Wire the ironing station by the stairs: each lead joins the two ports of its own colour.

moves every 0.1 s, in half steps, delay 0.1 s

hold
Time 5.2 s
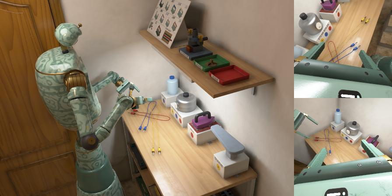C531 R470734628544547576590471466110e402730533 L449768700566561457427541446110e349749692

Le496500511
Le489502525
hold
hold
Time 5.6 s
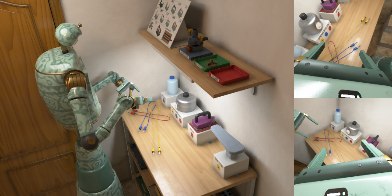C531 R470734628544547576590471466110e402730533 L449768700566562457427541446110e348749695

hold
hold
B500498500
B500493498
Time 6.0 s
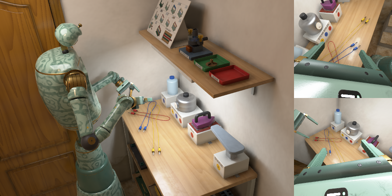C531 R470734628544547576590471466110e402730533 L449768700566561457427541446110e347749695

B501485496
B501477495
B501469493
B501463491
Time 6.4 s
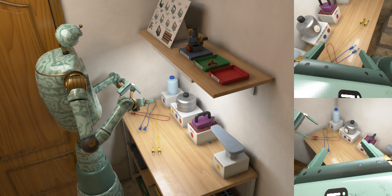C531 R472734623545547576589471465110e403730528 L451768695566561456426541446110e350749690

B501458490
B502454490
B502452489
B502451489
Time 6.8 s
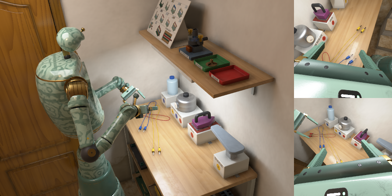C531 R478734603547547575588471463110e406730511 L459768676564561454425541448110e358749675

B501452489
B501454489
B501457490
B501461491
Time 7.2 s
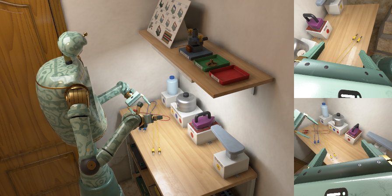C531 R485734578550547573587472459110e409730491 L469768651563561452423541451110e366749656

B501467493
B501474494
B501482496
B500491498
